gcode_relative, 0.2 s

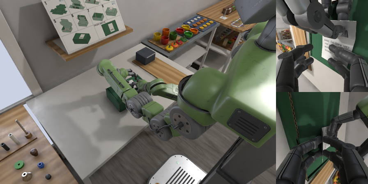R 541 -12 903, 75 -12 -65, 65 -9 76, 0, tips 18 -4 147, 18 8 146, -18 7 146, -18 -6 146. L 607 -35 907, -9 -68 -73, 10 72 -69, 34, tips 19 22 145, 18 -28 147, -18 -28 147, -18 23 146. Base. Camera -22 551 1703, 48 -50 -72, -70 -71 3

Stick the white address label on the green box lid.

T1 G91 G1 X0.5 Y0.0 Z0.9
T1 M100 (thumb) 0.0 -2.2 0.6
T1 M100 (index) 0.0 3.1 1.1
T1 M100 (middle) 0.0 2.7 0.6
T1 M100 (ring) 0.0 -3.1 1.0
T2 G91 G1 X0.0 Y0.0 Z0.0 A0.0 B0.0 C0.0 S51.1
T2 M100 (thumb) -0.2 2.7 0.0
T2 M100 (ring) 0.0 2.2 0.0
